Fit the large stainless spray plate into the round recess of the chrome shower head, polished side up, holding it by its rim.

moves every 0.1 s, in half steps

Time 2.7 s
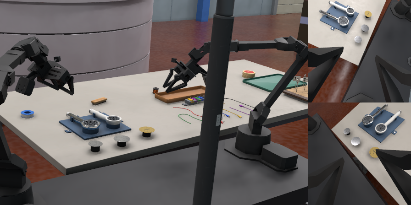C519 R520635691435575488484502599066 L440624637539577551581498441066

R496486500500500504500 L502488502504500500500
R486492499500496504500
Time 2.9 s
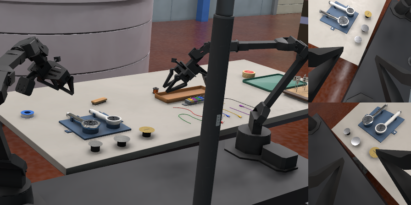C519 R520635691435575488484502599066 L440624637539577551581498441066

R468502499502492504500
R448522496504484500500 L502488502504500498500
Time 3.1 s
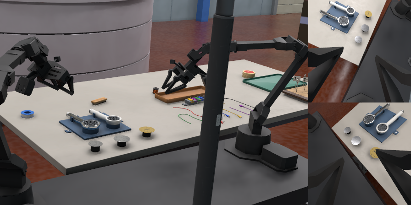C519 R519637691436576486480501598066 L440625637539577551581499441066

R429540494506478498500
R421554487508474495500
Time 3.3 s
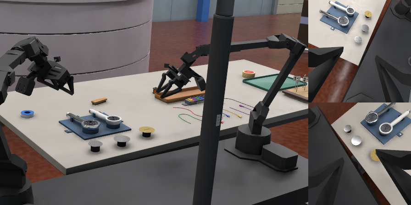C519 R514641690439578483473500596066 L440624637539577551581498441066

R416562479508470495500
R413566473508470495500
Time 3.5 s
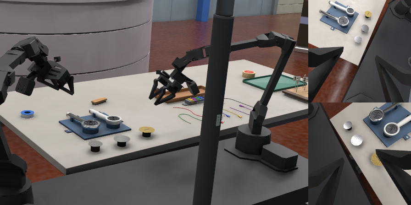C519 R508648689443580481466498594066 L440624637539577551581498441066

R413568469508468495500
R413570465506468496500
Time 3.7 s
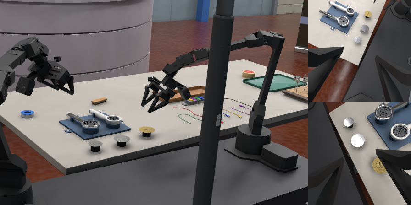C519 R502655687447582478457497590066 L440624637539577551581498441066

R417568465506468496500
R423562466506472496500
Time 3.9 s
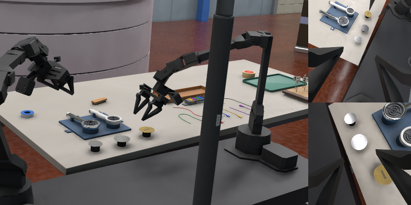C519 R497662684452584475449497586066 L440624637539577551581498441066

R435552469504478498500
R447538472502484500500
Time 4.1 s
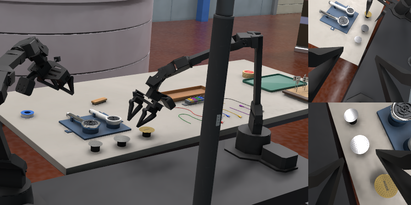C519 R493667682456585473444497583066 L440624637539577551581498441066

R458524477
R466510483
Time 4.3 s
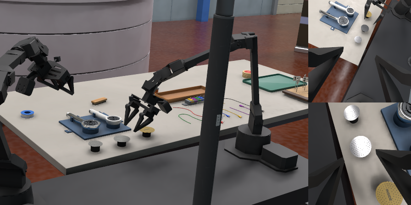C519 R490671681457586472443498582066 L440624637539577551581498441066

R473498488
R479490490
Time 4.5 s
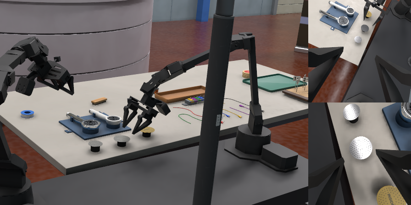C519 R490672680457586472442498582066 L440624637539577551581498441066

hold
hold
